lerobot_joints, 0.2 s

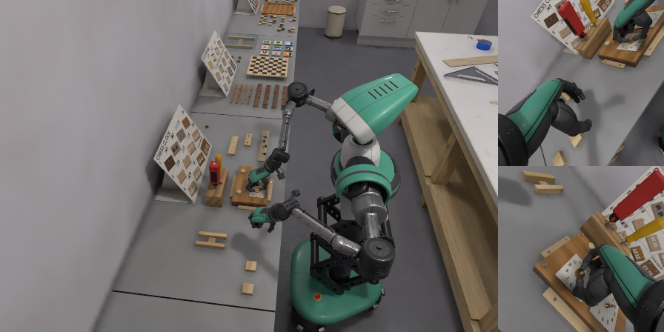R joints 108 30 -118 119 48 -59 89, 445 -7 904, 0 0 -100, 96 29 0, 8, tips 17 31 106, 19 62 108, 7 46 63, -10 43 56, -22 41 51. L joints 53 99 -50 137 81 -49 20, 391 266 994, 0 0 -100, -91 42 0, 44, tips 15 -17 124, 24 -77 125, 7 -77 125, -10 -40 66, -21 -39 59. Torso joints 269. Base. Camera 334 1166 2155, 9 -73 -68, -99 -13 1
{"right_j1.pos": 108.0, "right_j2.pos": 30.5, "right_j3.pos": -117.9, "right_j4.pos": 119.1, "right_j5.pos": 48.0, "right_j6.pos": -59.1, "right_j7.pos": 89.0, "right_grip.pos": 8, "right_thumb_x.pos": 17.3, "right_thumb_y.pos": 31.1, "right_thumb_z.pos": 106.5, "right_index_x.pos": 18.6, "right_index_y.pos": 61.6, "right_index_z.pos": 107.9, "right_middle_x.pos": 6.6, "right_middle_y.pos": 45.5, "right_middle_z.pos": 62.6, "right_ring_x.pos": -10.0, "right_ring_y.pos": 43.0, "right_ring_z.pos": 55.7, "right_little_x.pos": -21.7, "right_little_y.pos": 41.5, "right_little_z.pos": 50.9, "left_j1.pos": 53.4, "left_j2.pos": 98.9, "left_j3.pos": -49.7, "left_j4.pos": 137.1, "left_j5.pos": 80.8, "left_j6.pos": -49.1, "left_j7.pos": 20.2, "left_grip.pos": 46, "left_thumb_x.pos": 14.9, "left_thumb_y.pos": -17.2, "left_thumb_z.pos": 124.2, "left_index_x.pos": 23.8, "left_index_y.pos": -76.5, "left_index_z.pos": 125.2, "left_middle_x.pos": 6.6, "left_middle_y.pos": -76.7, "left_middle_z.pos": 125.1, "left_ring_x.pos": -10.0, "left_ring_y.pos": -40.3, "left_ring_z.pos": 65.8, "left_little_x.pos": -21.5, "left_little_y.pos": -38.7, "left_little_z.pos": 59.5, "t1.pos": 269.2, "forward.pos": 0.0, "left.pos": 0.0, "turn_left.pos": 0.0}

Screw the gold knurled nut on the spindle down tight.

{"right_j1.pos": 104.5, "right_j2.pos": 20.9, "right_j3.pos": -113.7, "right_j4.pos": 114.5, "right_j5.pos": 52.8, "right_j6.pos": -81.2, "right_j7.pos": 114.2, "right_grip.pos": 0, "right_thumb_x.pos": 18.7, "right_thumb_y.pos": 37.9, "right_thumb_z.pos": 103.2, "right_index_x.pos": 19.0, "right_index_y.pos": 53.2, "right_index_z.pos": 104.1, "right_middle_x.pos": 6.7, "right_middle_y.pos": 44.7, "right_middle_z.pos": 63.2, "right_ring_x.pos": -10.1, "right_ring_y.pos": 43.3, "right_ring_z.pos": 55.5, "right_little_x.pos": -21.3, "right_little_y.pos": 41.5, "right_little_z.pos": 50.9, "left_j1.pos": 53.2, "left_j2.pos": 98.8, "left_j3.pos": -49.9, "left_j4.pos": 136.9, "left_j5.pos": 80.5, "left_j6.pos": -48.9, "left_j7.pos": 20.2, "left_grip.pos": 46, "left_thumb_x.pos": 15.0, "left_thumb_y.pos": -17.8, "left_thumb_z.pos": 124.3, "left_index_x.pos": 23.7, "left_index_y.pos": -75.7, "left_index_z.pos": 125.1, "left_middle_x.pos": 6.6, "left_middle_y.pos": -76.8, "left_middle_z.pos": 125.0, "left_ring_x.pos": -10.0, "left_ring_y.pos": -40.4, "left_ring_z.pos": 65.4, "left_little_x.pos": -21.3, "left_little_y.pos": -38.6, "left_little_z.pos": 59.5, "t1.pos": 270.5, "forward.pos": 0.1, "left.pos": -0.1, "turn_left.pos": 0.0}
